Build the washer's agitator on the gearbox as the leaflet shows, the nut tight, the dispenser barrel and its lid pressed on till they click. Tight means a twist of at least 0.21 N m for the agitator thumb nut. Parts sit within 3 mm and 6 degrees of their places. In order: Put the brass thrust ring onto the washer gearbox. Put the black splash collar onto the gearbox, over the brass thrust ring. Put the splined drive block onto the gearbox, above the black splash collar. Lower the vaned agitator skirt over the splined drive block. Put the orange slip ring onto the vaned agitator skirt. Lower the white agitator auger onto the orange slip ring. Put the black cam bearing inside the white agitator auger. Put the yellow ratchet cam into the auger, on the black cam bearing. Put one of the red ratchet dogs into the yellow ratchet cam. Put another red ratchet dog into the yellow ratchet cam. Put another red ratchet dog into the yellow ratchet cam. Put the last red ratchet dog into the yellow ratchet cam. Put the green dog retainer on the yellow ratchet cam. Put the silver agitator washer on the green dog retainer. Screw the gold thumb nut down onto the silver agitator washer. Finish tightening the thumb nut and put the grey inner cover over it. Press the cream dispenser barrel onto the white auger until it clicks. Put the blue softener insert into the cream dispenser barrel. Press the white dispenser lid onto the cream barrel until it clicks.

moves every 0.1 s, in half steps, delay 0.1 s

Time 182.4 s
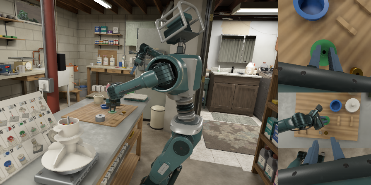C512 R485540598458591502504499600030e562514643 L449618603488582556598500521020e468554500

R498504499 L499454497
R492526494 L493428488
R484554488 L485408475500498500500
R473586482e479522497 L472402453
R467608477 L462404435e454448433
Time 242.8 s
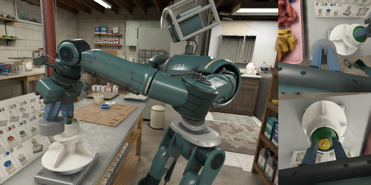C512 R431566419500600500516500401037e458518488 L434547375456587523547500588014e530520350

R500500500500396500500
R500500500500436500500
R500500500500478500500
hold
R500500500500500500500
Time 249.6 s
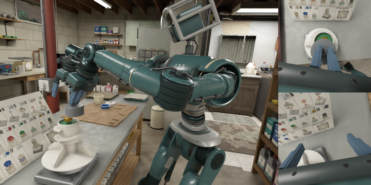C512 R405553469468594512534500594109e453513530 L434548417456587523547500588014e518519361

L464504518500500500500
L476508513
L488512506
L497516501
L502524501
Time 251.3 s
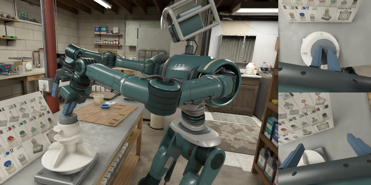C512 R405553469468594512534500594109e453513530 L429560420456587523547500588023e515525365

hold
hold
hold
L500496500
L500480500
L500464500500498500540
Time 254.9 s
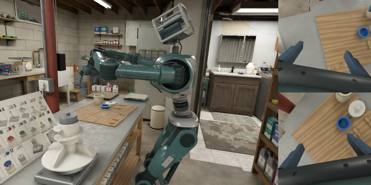C512 R422553606478594526577500564109e494513634 L416551550465587535570500571104e463519462

B496464451
B496466454
B496468456
B497470458
B497472462
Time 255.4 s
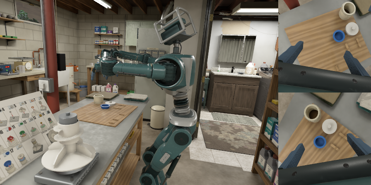C512 R443553646483594530587500549109e519513661 L428551593471587541582500558104e458519498

B498474465
B498477469
B498480473
B498484478
B499487482
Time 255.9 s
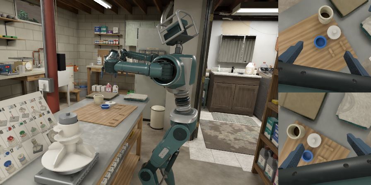C512 R461553671487594531592500539109e538513677 L439551619476587544588500548104e459519521

B499490487
B500494492
hold
hold
hold
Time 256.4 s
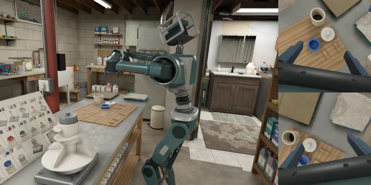C512 R465553676488594532593500536109e542513680 L442551625477587545589500546104e459519527

hold
hold
L491526500
L480556499
L471586499
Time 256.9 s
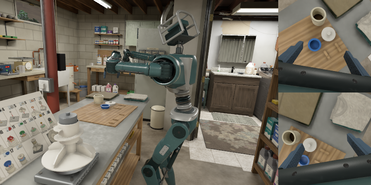C512 R465553676488594532593500536109e542513680 L440557625477587545589500546104e459522527

L466604501
L462616500
L462618500
L467618500
L473612500
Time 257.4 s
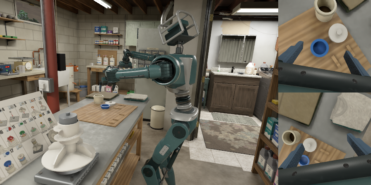C512 R465553676488594532593500536109e542513680 L430591625478587544589500546104e461537528

L485590499
L496562500
L498532499
hold
hold
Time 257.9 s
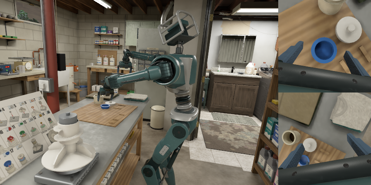C512 R465553676488594532593500536109e542513680 L428603625477587545589500546104e463544529

hold
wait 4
L500516504500498500500
L503534508
L505544509
L500542504
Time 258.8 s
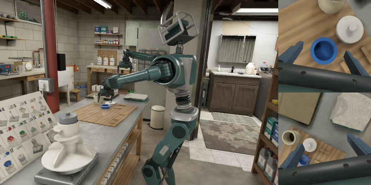C512 R465553676488594532593500536109e542513680 L429609626477587544589500546104e465547532

L499536502
L500526500
L500512500
hold
L500500500
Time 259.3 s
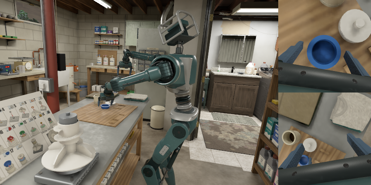C512 R465553676488594532593500536109e542513680 L429615627477587544589500546104e466550533

hold
L500500500500500500460
L500500500500500500460
L500500500500500500460
L500500500500500500460
L500500500500500500460
L500500500500500500490
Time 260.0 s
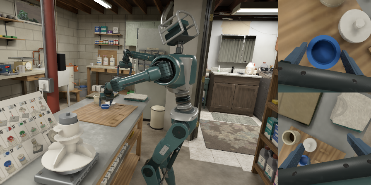C512 R465553676488594532593500536109e542513680 L429615627477587544589500546085e466550533

L500496500500500500490
L500478500500500500490
L500454500
L503426493
L505404485
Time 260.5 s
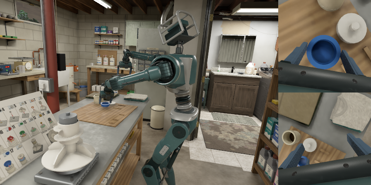C512 R465553676488594532593500536109e542513680 L429605626477586545589500546085e464546530

L512392470
L517386460500498500500
L518384453
L518386453498498499500e486440451
L518386453e490440455
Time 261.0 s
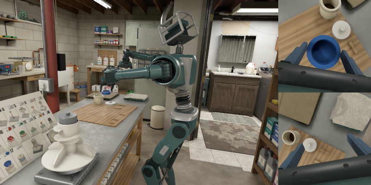C512 R465553676488594532593500536109e542513680 L434571614475586544588500548085e458531517

L518386453e495446455
L518388453500498500500e496448462
L516394457e501448465
L512414466e502456477
L510440476e502472486
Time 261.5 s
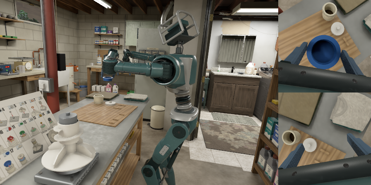C512 R465553676488594532593500536109e542513680 L438545604475586544587501549085e458517507

L506468487e502484492
Le500498500
hold
hold
hold
hold
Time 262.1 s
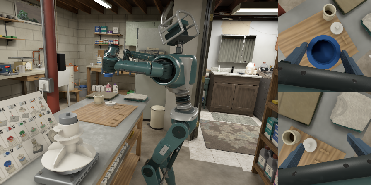C512 R465553676488594532593500536109e542513680 L439541602475586544587500549085e458516506

hold
L499502502
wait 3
B500501503
B500504512
L499500497 B500508525
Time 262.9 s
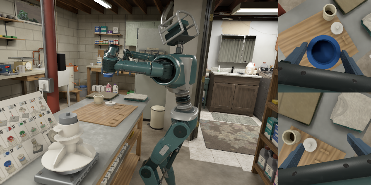C512 R463553674487594532593500538109e540513679 L438542600474586543587501550085e459516504

B500512538
B500515549
B500518559
B500520566
B500521571
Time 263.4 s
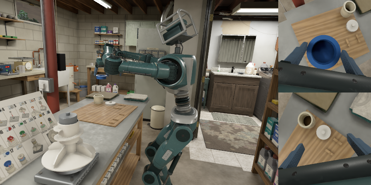C512 R439553642481594529583500555109e514513663 L429542565467586538575500566085e468516475

B500522574
B499523575
B499522573
B500521568
B500519562
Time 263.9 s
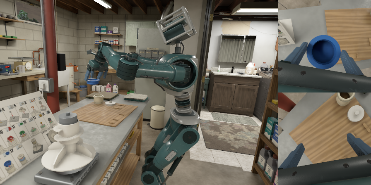C512 R416553587474594522563500578109e483513631 L429542509457586526552500585085e491516438

B500516554
B500512543
B500509531
B500506518
hold
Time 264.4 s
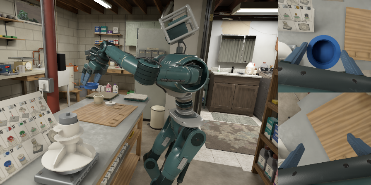C512 R411553562471594519553500585109e471513612 L434542487454586521541500591085e507516422

hold
hold
hold
hold
R498508528
